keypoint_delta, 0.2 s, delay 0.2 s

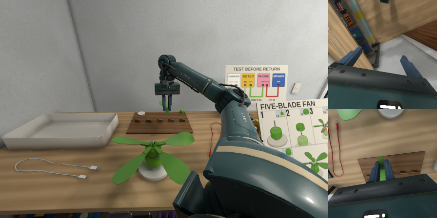R 15 251 567, 1 100 -4, -99 0 -12, 14. L -484 140 10, 0 100 0, -57 0 -82, 110. Base. Head -55 24. Camera 427, 0 41 91, 100 0 0

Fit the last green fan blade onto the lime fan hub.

R441505399488500503516500506 L500500500 B500500500 E501500
